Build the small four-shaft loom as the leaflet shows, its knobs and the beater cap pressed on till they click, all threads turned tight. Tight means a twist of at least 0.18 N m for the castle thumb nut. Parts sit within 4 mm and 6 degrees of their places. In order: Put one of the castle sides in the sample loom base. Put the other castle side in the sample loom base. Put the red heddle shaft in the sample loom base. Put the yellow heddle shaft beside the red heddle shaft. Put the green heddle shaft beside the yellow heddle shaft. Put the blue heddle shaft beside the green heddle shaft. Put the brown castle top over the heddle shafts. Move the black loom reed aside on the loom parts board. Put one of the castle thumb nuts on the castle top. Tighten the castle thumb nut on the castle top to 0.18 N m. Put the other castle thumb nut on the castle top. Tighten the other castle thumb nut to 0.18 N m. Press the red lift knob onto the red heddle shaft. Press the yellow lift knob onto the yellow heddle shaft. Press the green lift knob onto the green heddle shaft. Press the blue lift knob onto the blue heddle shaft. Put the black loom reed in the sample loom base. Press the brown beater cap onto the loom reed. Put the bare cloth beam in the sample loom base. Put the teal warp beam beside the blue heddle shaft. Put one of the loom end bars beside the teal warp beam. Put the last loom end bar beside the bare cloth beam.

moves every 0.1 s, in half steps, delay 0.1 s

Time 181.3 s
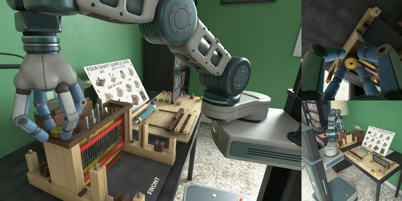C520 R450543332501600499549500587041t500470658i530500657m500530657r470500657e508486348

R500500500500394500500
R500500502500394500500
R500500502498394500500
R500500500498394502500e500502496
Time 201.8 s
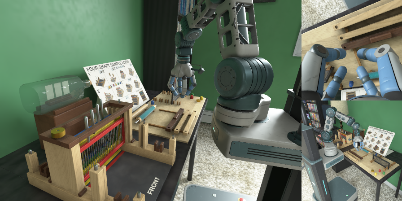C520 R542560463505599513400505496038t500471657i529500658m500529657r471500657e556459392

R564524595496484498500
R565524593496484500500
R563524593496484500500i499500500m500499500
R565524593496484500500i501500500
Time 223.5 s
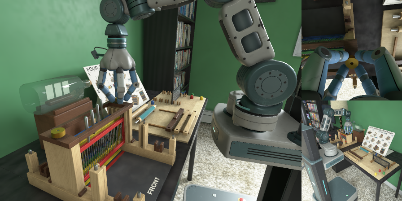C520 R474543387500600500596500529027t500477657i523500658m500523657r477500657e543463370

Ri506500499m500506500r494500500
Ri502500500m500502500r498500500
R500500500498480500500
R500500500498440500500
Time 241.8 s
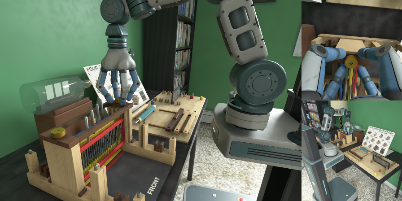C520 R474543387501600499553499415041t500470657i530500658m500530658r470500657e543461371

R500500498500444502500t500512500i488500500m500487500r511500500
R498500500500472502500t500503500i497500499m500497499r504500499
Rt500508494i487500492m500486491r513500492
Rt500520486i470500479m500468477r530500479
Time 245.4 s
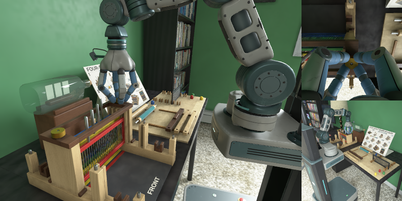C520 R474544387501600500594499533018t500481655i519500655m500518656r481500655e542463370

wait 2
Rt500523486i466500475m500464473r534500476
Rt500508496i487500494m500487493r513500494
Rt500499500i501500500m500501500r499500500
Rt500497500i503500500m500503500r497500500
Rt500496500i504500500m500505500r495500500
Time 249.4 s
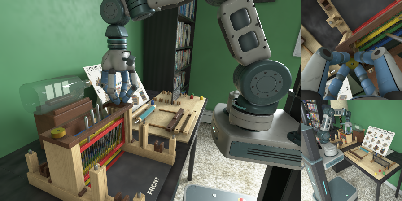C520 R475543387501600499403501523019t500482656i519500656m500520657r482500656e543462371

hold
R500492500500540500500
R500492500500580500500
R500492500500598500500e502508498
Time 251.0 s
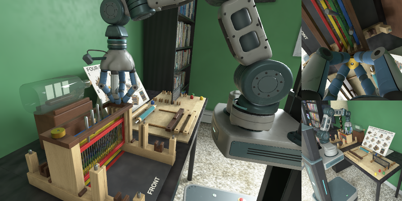C520 R474544387500600500506500600018t500482656i519500656m500520657r482500656e543462370

Rt500516490i474500484m500473483r526500484
Rt500500501i499500500m500501500r499500500
Rt500498500i502500500m500502500r498500500
Rt500496500i504500500m500504500r496500500
R500500502t500492500i508500500m500507500r492500500
Rt500490501i509500500m500508500r491500501
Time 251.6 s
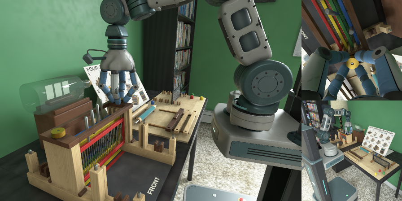C520 R474543387500600500506500600025t500479656i523500657m500523657r479500656e543462370

Rt500493501i506500500m500505500r494500501
hold
Rr499500500
hold
Rr499500500
R500498500
R500490500
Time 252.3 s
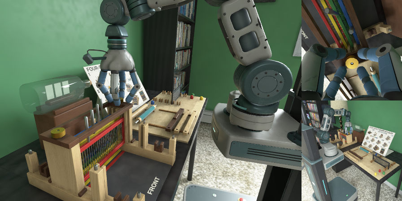C520 R474543387500600499505501600040t500470657i530500657m500529657r471500657e543462370

R502476502
R507462511500498500500
R517456524
R530468547500496500500t500502499i498500499m500498499r503500499
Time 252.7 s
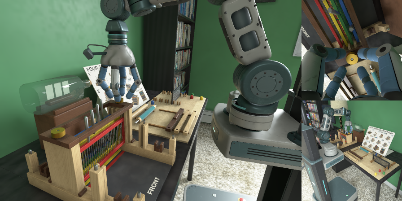C520 R475539388500600500505500600040t500470657i530500657m500529657r470500657e544461371

R547494571500496500500t500506498i491500497m500491497r510500497
R557516588500494500500t500502499i497500499m500496499r504500499
R559526592500494500500t500506498i490500497m500490496r510500496
R561528593500494498500t500497502i504500502m500505502r495500502e519500522
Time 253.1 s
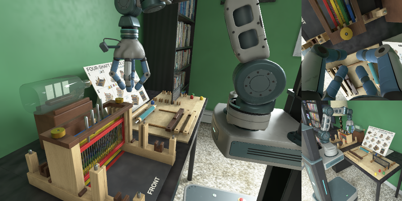C520 R484536401500600499501501600031t500474656i525500655m500524655r476500656e549458374

R563530593500494498500e513504525
R561530593502494500500t500496502
R561528593502494500500
R562530595502494498500i501500501m500501501
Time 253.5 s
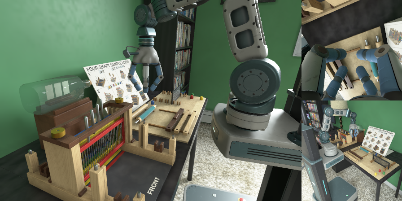C520 R497543421500600499497501600037t500472658i528500657m500528657r473500657e552458379

R561528593502494498500
R561528593502494500500
R561530593500494500500m500499500
R561530593500494500500t500501500i499500500r501500500e496516555
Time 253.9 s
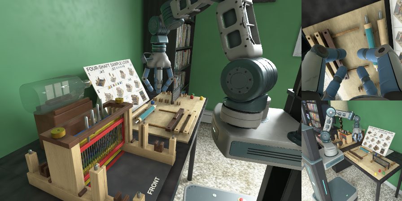C520 R511549441500600499492501600039t500471658i529500658m500529658r472500657e552459387

R561528593502494500500e497520557
R563528593502494500500e495520561
R562528595502494500500e496522567
R561528593500494500500t500501500i499500500m500499500
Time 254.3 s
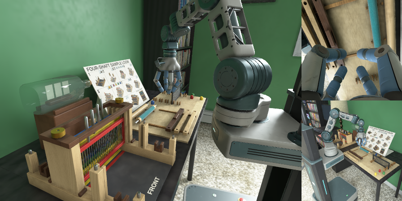C520 R524555461500600499487501599037t500472658i528500658m500528658r472500657e551463400

R561528593502494500500
R561530593502494500500
R561530593502494498500
R561528593502492498500i499500500m500499500r501500500
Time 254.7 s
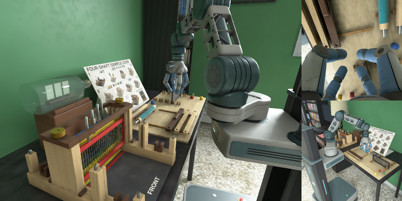C520 R537561481500600499483501599035t500473658i527500658m500527658r472500657e550468416

R561528593502494500500e511542579
R561530593500494500500e514546581
R563530593502494500500e516546581
R561530593502494500500t500501500i499500500m500499500r501500500e517548581
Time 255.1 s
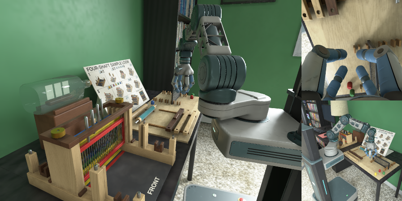C520 R551568501500600499478501598034t500473658i527500658m500527658r473500657e552477434

R561528593502494500500e520550582
R559528592502494500500e520544586
R559528592502494500500e524546584
R549524577502494500500
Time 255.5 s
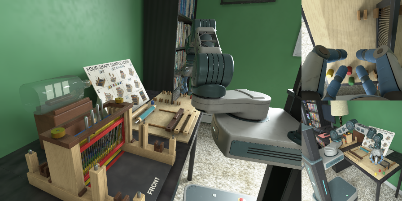C520 R564574520501600499473501596033t500474658i526500658m500526658r474500657e556487452

R535516554
R520510530
R508502513
hold
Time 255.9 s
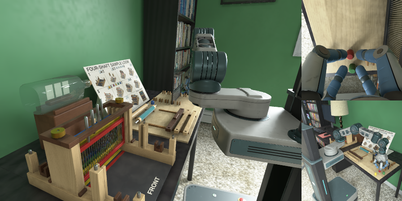C520 R572578533501600499471501596033t500474657i526500658m500526658r474500657e560494464

hold
hold
hold
hold
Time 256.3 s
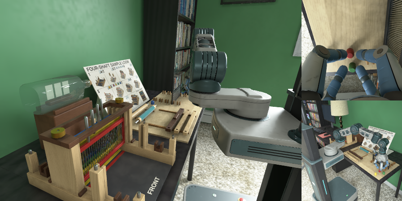C520 R572578533501600500471500596033t500474657i526500658m500526658r474500657e560494464

R500502498
hold
R500502500
hold
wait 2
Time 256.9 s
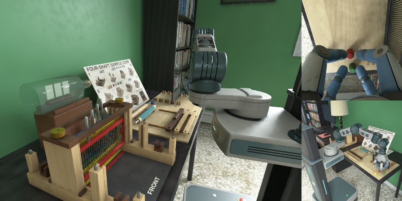C520 R572578533501600500471500596033t500474657i526500658m500526658r474500657e560494464

R502508496
R503518494
R503528494
R504534496
R502530498
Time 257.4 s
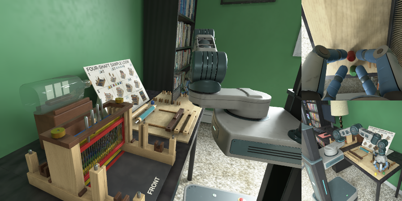C520 R573582532501600500471500596033t500474657i526500658m500526658r474500657e561495464

R500522500t500506500i494500500m500494500r506500500
R500512500t500512500i488500500m500488500r512500500
Rt500509500i491500500m500491500r509500500
Rt500509495i485500493m500485493r514500493
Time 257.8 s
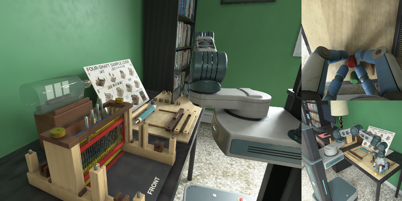C520 R573587532501600500471500596023t500479658i521500658m500521658r479500658e561497465

Rt500520486i468500478m500468478r531500479
Rt500531477i455500461m500454460r544500462
Rt500531477i454500459m500454458r545500460
Rt500530478
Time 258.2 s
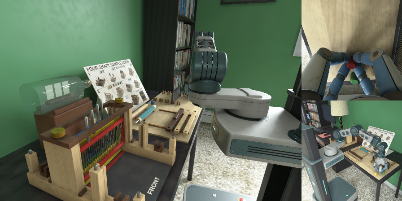C520 R573587532501600500471500596015t500484656i517500657m500517657r483500656e561497465

hold
Rt500530479
R498494498
R495480495500498502500
R485470474500494502500
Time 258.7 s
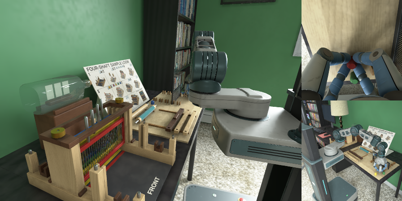C520 R573586531500600500471500596014t500484655i517500657m500517657r483500656e561497465

R469468443500486500500
R452468419500478500500
R447470406500476500500e480454414
R446470404498476498500e480456412
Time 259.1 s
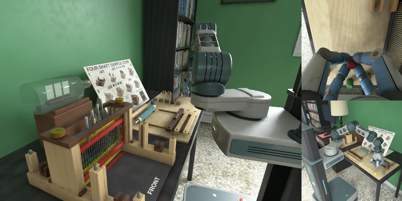C520 R565579519500600501460499591014t500484655i517500657m500517657r483500656e558489454

R444470402498476498500e483456409
R444470404498476500500
R446472402498476500500
R446472404498476500500e489446421
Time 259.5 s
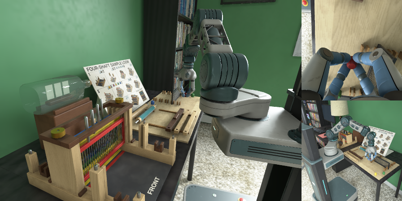C520 R554573498500600500444500583014t500484655i517500657m500517657r483500656e555479434

R444472404498476500500e487444423
R444472404498476500500e487448425
R444472402498476500500e491456425
R444470402498476498500
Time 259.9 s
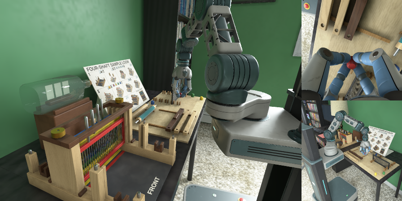C520 R542567477500600501430499572014t500484655i517500657m500517657r483500656e553468417

R444470404498476500500
R444472404498476500500t500529480i455500459m500454458
R444472404498476500500
R444472404498476500500
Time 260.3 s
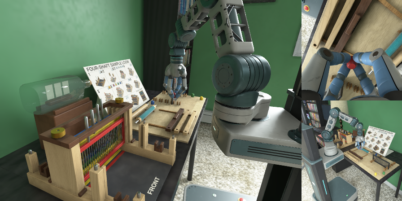C520 R530561457500600500419500558014t500484655i517500657m500517657r483500656e553460400

R445472406498476500500
R444472404498476500500
R444472404498476500500
R444470404500476500500
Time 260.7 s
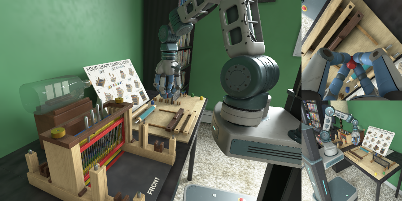C520 R518555436500600500410500543014t500484655i517500657m500517657r483500656e555457386

R444470404500476500500
R444472404498476500500
R444472404498476500500
R444472404498476500500
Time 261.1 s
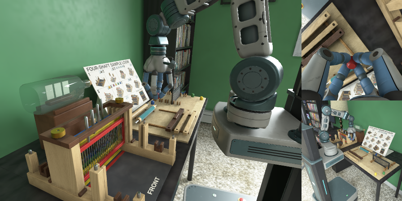C520 R506549416500600500404500526014t500484655i517500657m500517657r483500656e558455376

R444472404498476500500
R444472404498474500500
R447472406498476500500e489510479
R446472404498476500500e484512480
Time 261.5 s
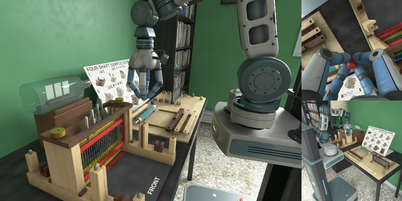C520 R494542395501600500400501508014t500484655i517500657m500517657r483500656e558455370

R446472404500476502500e477510478
R443472406500476502500e473510479
R444472404498476500500t500528481i455500458m500454457e465514480
R444472404498476500500
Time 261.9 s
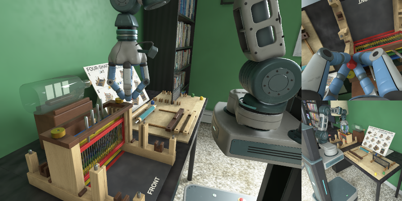C520 R482536375500600501400500491014t500484655i517500657m500517657r483500656e553457365

R445472406498476500500
R445472406498476502500
R445472406498476502500
R452484415498478500500
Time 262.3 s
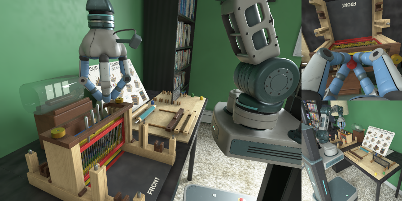C520 R470530354500600500404500473014t500484655i516500657m500517657r483500656e543461360

R465504438500482500500
R477522462
R490530481498496502500
R496526496
